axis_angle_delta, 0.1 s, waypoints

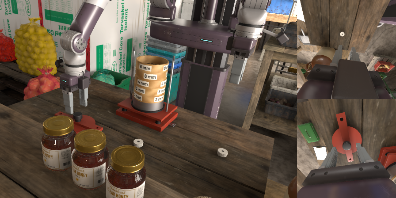R 566 -224 842, 0 0 -100, -100 -6 0, 60. L 373 244 1020, 0 0 -100, -100 -1 0, 28. Base. Camera 1094 343 1241, -80 -43 -42, -51 86 9

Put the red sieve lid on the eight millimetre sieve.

right position: 0.1 0.1 -0.1; rotation: -0.57 0.82 -0.06 0.1
left position: 0.1 0.1 -0.1; rotation: 0.99 -0.02 0.13 0.5
base: -0.1 0.0 0.0
